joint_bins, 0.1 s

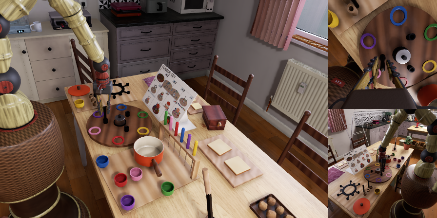R joints 13 6 41 109 0 24 -53, 443 -93 109, 0 0 -100, 65 -76 0, 26. Torso joints 245. Base. Camera -230 -1028 927, 65 50 -57, 65 -75 7

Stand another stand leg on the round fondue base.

128 127 127 128 128 129 128 49 128 128 128 128
